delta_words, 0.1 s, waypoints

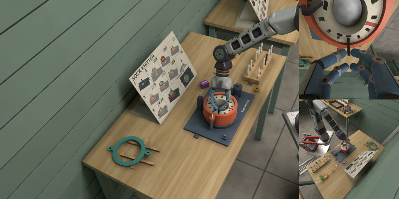R 201 1178 1045, -12 88 -45, 96 -1 -28, 7, tips 18 -12 146, 18 11 146, -18 8 145, -18 -8 145. Camera 1335, -7 72 69, 99 10 0

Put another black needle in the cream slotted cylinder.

R away 1 open 5t500498500i500502500m500503500r500497500
